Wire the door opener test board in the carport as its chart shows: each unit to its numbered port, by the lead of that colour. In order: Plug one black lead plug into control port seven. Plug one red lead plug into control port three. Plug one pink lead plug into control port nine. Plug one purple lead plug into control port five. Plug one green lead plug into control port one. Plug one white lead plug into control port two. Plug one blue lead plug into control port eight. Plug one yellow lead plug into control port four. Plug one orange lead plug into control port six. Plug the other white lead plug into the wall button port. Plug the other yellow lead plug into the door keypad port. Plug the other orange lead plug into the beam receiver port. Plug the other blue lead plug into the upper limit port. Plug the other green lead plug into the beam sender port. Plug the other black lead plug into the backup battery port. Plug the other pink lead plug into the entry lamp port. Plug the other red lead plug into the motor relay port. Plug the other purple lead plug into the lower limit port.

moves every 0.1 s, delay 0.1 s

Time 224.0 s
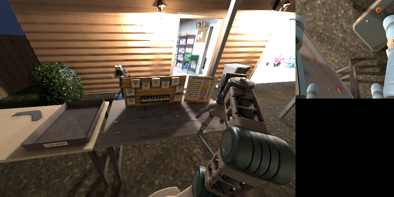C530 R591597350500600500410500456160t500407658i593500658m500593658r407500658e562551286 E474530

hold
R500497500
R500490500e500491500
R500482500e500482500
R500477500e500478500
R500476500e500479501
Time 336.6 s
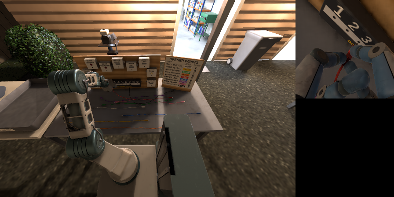C548 R421649428498576565600500502002t500491657i526500660m500512656r524500599e429556327 E410548

R502505509496501500500
R502505507
R503505505
R502505502500500500500
R502504502
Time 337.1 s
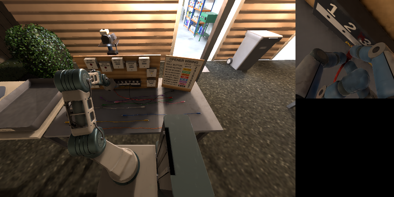C548 R422652431499579562600500501002t500491657i526500660m500512656r524500599e430559332 E410548

R502504502
R502503503
R502503504
R501502505
R500501505
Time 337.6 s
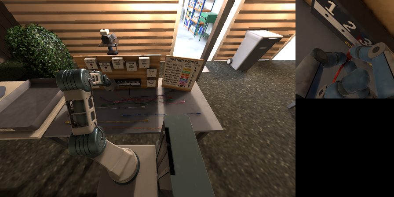C548 R423653432499579562600500501002t500491657i525500660m500512656r524500599e430560334 E410548

hold
hold
hold
R500501504
R500501505
R501500506
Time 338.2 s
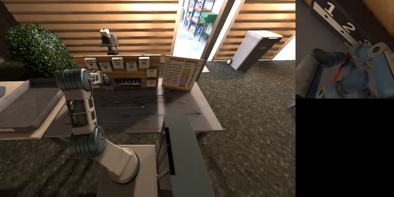C548 R423653433499579562600500501002t500491657i525500660m500512656r524500599e430560335 E410548

R501500507
R501500508
R500500508
R500499508
R501499509
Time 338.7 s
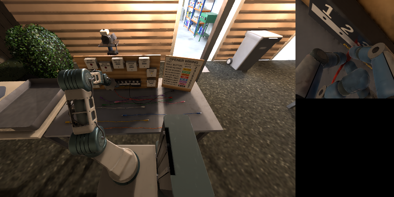C548 R423653434499579561600500501002t500491657i524500660m500512656r524500599e430560336 E410548

R501499509501499500500i501500501
R501499509
hold
hold
R501500504
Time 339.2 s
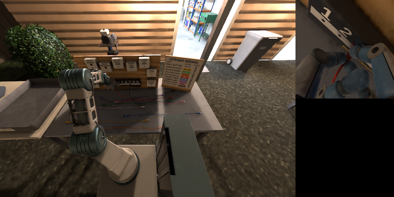C548 R423653435499579561600500502002t500491657i524500660m500512656r524500599e431561336 E410548

R501500502
R501500501
R501500499
hold
hold
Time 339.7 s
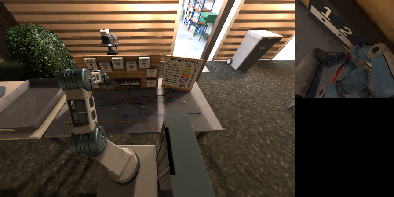C548 R423653434499579562600500502002t500491657i525500661m500512656r524500599e431560335 E410548

Rt500492500m500506500
Rt500491499
Rt500491499m500506500
Rt500492500m500506500
Rt500497501
Rm500502500
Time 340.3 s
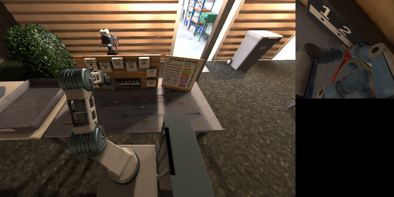C548 R423653434499579562600500502019t500480656i525500661m500518656r524500599e431560335 E410548

hold
Rt500501500
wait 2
R500496496
R500489491
R501479483499498500500
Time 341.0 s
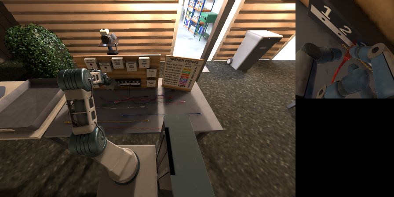C548 R423651433499579562600500502021t500480657i525500661m500520656r524500599e431560334 E410548

R502474477497495500500m500500501
R505478479494487499500
R507487483491479498500
R509496489489475498500
R509501492489474497500
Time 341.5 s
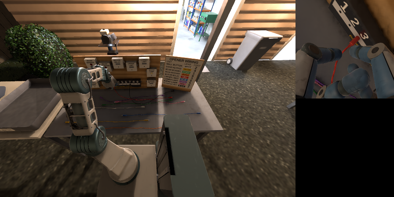C548 R425642423487584553597499525021t500480657i525500661m500521657r524500599e435553325 E410548

R508502493490474496500
R507503493490474496500
R507503493490474495500
R507503494491475493500
R506503493492475492500
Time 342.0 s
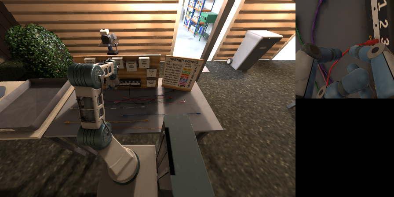C548 R428643418477593527575499566021t500480657i525500661m500520657r524500599e444554334 E410548

R505502493493474492500
R505503493493474492500
R505503493494475491500
R504503492496475490500
R504503491497475490500
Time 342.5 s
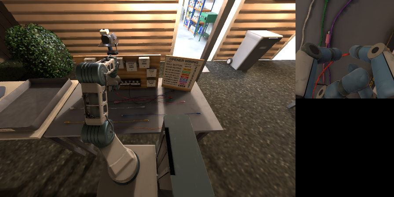C548 R431645414485599506535500594021t500480657i525500661m500520657r524500599e446557342 E410548

R504505491498475489500
R504509492499476489500e483504498
R503518492499479490500
R504527494500483492500
R504532496501490495500
